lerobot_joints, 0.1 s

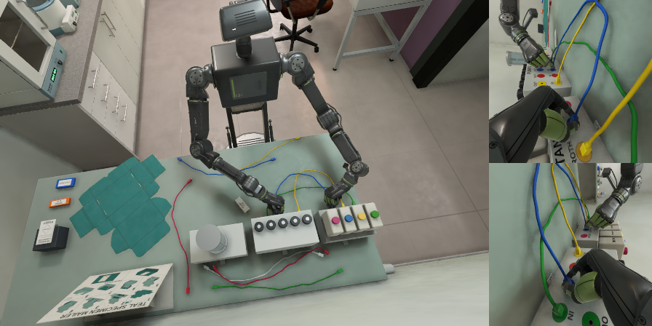R joints 50 12 -62 69 51 -34 -61, 619 47 53, 68 2 -73, -2 100 1, 0, tips 18 39 123, 16 61 126, 7 45 63, -10 43 56, -22 42 50. L joints 36 29 -8 59 76 -71 -126, 622 314 54, 68 -5 -74, 9 100 2, 0, tips 18 -36 123, 16 -59 125, 7 -45 63, -10 -43 56, -22 -42 51. Torso joints 460. Base. Camera 845 -65 1175, -42 -1 -91, 14 99 -7
{"right_j1.pos": 49.8, "right_j2.pos": 11.9, "right_j3.pos": -62.3, "right_j4.pos": 68.5, "right_j5.pos": 51.1, "right_j6.pos": -34.3, "right_j7.pos": -61.0, "right_grip.pos": 0, "right_thumb_x.pos": 18.1, "right_thumb_y.pos": 38.7, "right_thumb_z.pos": 123.3, "right_index_x.pos": 16.3, "right_index_y.pos": 61.2, "right_index_z.pos": 125.7, "right_middle_x.pos": 6.6, "right_middle_y.pos": 44.9, "right_middle_z.pos": 62.9, "right_ring_x.pos": -9.7, "right_ring_y.pos": 43.2, "right_ring_z.pos": 55.6, "right_little_x.pos": -22.0, "right_little_y.pos": 42.2, "right_little_z.pos": 50.4, "left_j1.pos": 35.8, "left_j2.pos": 29.0, "left_j3.pos": -7.6, "left_j4.pos": 59.0, "left_j5.pos": 76.1, "left_j6.pos": -70.5, "left_j7.pos": -125.6, "left_grip.pos": 0, "left_thumb_x.pos": 17.9, "left_thumb_y.pos": -36.5, "left_thumb_z.pos": 123.3, "left_index_x.pos": 15.8, "left_index_y.pos": -59.0, "left_index_z.pos": 124.6, "left_middle_x.pos": 6.9, "left_middle_y.pos": -44.6, "left_middle_z.pos": 62.6, "left_ring_x.pos": -10.2, "left_ring_y.pos": -43.3, "left_ring_z.pos": 55.9, "left_little_x.pos": -21.7, "left_little_y.pos": -42.2, "left_little_z.pos": 50.8, "t1.pos": 460.3, "forward.pos": 0.0, "left.pos": 0.0, "turn_left.pos": 0.0}

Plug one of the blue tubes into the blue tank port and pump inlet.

{"right_j1.pos": 49.7, "right_j2.pos": 12.0, "right_j3.pos": -62.4, "right_j4.pos": 68.4, "right_j5.pos": 50.5, "right_j6.pos": -34.5, "right_j7.pos": -60.8, "right_grip.pos": 2, "right_thumb_x.pos": 18.1, "right_thumb_y.pos": 35.8, "right_thumb_z.pos": 123.3, "right_index_x.pos": 15.3, "right_index_y.pos": 64.2, "right_index_z.pos": 125.7, "right_middle_x.pos": 6.5, "right_middle_y.pos": 45.0, "right_middle_z.pos": 62.8, "right_ring_x.pos": -10.2, "right_ring_y.pos": 42.7, "right_ring_z.pos": 55.8, "right_little_x.pos": -21.6, "right_little_y.pos": 42.3, "right_little_z.pos": 50.3, "left_j1.pos": 35.4, "left_j2.pos": 29.1, "left_j3.pos": -7.6, "left_j4.pos": 59.8, "left_j5.pos": 76.0, "left_j6.pos": -70.4, "left_j7.pos": -125.1, "left_grip.pos": 3, "left_thumb_x.pos": 17.9, "left_thumb_y.pos": -33.5, "left_thumb_z.pos": 123.3, "left_index_x.pos": 15.8, "left_index_y.pos": -62.0, "left_index_z.pos": 124.6, "left_middle_x.pos": 6.8, "left_middle_y.pos": -44.8, "left_middle_z.pos": 63.5, "left_ring_x.pos": -10.8, "left_ring_y.pos": -42.5, "left_ring_z.pos": 56.3, "left_little_x.pos": -21.3, "left_little_y.pos": -41.9, "left_little_z.pos": 51.4, "t1.pos": 460.3, "forward.pos": 0.0, "left.pos": 0.0, "turn_left.pos": 0.0}
